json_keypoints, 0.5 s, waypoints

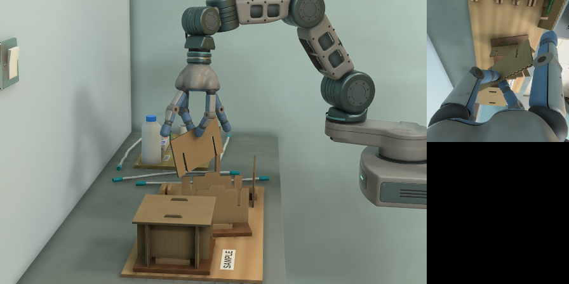R 590 222 233, 2 16 -99, -79 60 8, 0, tips 0 -8 156, 109 0 150, 0 9 157, -98 0 156. Base. Camera 333 1872 651, 12 -96 -26, -99 -13 1
{"arm": {"points": [588.0, 203.4, 351.3, 597.8, 216.4, 232.0, 582.0, 228.5, 233.7], "thumb": [0.0, -8.4, 156.4], "index": [109.0, 0.0, 150.3], "middle": [0.0, 9.1, 156.6], "ring": [-97.9, 0.0, 155.7]}, "base": [0.0, 0.0, 0.000]}

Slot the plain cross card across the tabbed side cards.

{"arm": {"points": [595.1, 223.6, 342.8, 599.0, 261.4, 228.5, 578.6, 259.8, 229.1], "thumb": [0.0, 12.9, 142.3], "index": [108.7, 0.0, 150.4], "middle": [0.0, -22.3, 132.1], "ring": [-97.6, 0.0, 155.9]}, "base": [-0.2, 0.0, 0.000]}
